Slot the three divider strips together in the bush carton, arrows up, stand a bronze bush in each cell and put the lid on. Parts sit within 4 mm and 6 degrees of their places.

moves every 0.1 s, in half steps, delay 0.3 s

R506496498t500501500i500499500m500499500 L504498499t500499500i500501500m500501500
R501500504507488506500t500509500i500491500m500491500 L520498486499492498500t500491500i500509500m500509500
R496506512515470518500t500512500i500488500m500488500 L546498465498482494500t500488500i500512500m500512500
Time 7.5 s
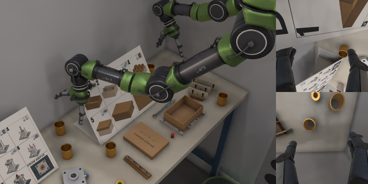C542 R550774637500600500423500564126t500425646i512574647m488574647e598688595 L432765515455588516566545440126t500575645i512426647m488426647e526703484

R501506513522446524500t500511500i500489500m500489500 L571496444501464497500t500489500i500511500m500511500
R512502508527428524500t500510499i500490499m500490499 L585490432509448505500t500489500i500511500m500511500
R529492497526414518500t500511500i500489500m500489500 L599490446517434511500t500489500i500511500m500511500
R546488486523408510500t500511500i500489500m500489500 L610490474527424513500t500489500i500511500m500511500
R567484469517404500500t500512500i500488500m500488500 L624496516533420508500t500489500i500511500m500511500
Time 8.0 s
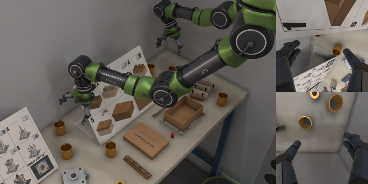C542 R549776639491599506414489550106t500438646i512561647m488561647e602695591 L438765510455589511573544447107t500563646i512439647m488439647e530707482

R589482454508404488500t500511500i500489500m500489500 L636502552538418498500t500489500i500511500m500511500
R611482437501406480500t500511500i500489500m500489500 L649508573538422487500t500489500i500511500m500511500
R629480424494410474500t500511500i500488500m500488500 L657510578535428475500t500489500i500511500m500511500
R633482418491412476500t500512500i500488500m500488500 L663512576530436467500t500489500i500512500m500512500
R628482420489414478500t500512500i500488500m500488500 L666512572525442460500t500488500i500512500m500512500
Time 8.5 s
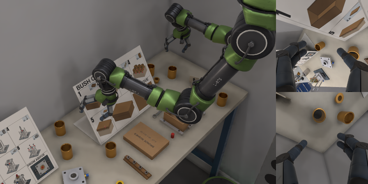C542 R559773635482598509402483490072t500455646i512544647m488544647e617713575 L460764509447585502585553497073t500546646i512455647m488455647e551720474

R614484429490412487500t500512500i500488500m500488500 L667510570519448456500t500488500i500512500m500512500
R601486441493408492500t500513500i500487500m500487500 L666508568513454452500t500487500i500513500m500513500
R588488450495410498500t500504499i500497499m500497499 L666506568504460451500t500497499i500502499m500502499
R576490459497416499500t500511497i500491498m500491498 L666504566497466449500t500491497i500507498m500507498
R557492471498436501500t500502499i500498499m500498499 L654504581498464456500t500495500i500505500m500505500
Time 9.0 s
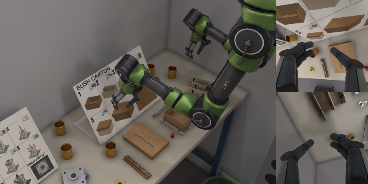C542 R582770620493600496423492437037t500472646i512527647m488527647e637724559 L491766523466594499586531541039t500528646i512473647m488473647e566724471

R536494482500460500500t500510497i500492498m500492498 L633504605504456466500t500493498i500505499m500505499
R518496491500480500500t500500501i500499501m500499501 L607506615510452477500t500487495i500510497m500510497
Rt500504499i500496499m500496499 L584506609511454485500t500500501i500502501m500502501
Rt500511496i500491497m500491497 L558504582512464491500t500497500i500503500m500503500
Rt500501500i500499500m500499500 Lt500506503i500496502m500496502
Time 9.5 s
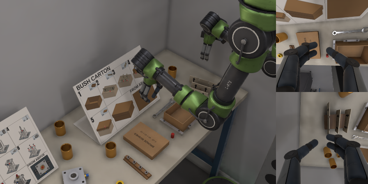C542 R594768614496600492458491409017t500483643i512517645m488518645e653727547 L521767539494600495577508563020t500518644i512481646m488481646e572725471

Rt500504499i500496500m500496500 Li500498501m500498501
Rt500491504i500506503m500506503
Lt500502501
L501500502
hold
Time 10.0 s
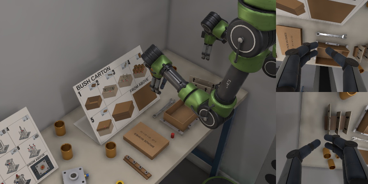C542 R595768614497600492460491409008t500488643i512513645m488513645e654727546 L530768551500600499564500577018t500518645i512482647m488482647e574726472

hold
hold
L501498497
hold
hold
hold
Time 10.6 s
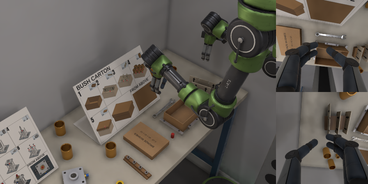C542 R595768614497600492460491409020t500481646i512518647m488518647e654727546 L530768552500600500564500577020t500519646i512482647m488482647e574726473

B500502499
B497511494
B493525485
R499496492 B491538477
B490541476
B492534481
B495518489
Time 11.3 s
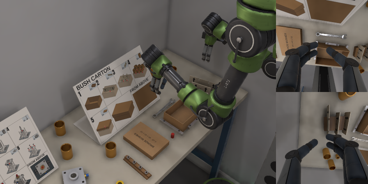C542 R596769612496600491458490410020t500481646i512518647m488518647e653727541 L530768551500600499565501576020t500519646i512482647m488482647e572726469

hold
hold
hold
hold
hold
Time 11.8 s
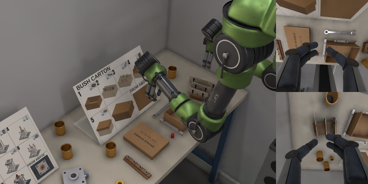C542 R594767597497600493454492412020t500481646i512518647m488518647e649727528 L525768540501600501569499572020t500519646i512482647m488482647e564725460

hold
hold
hold
hold
hold
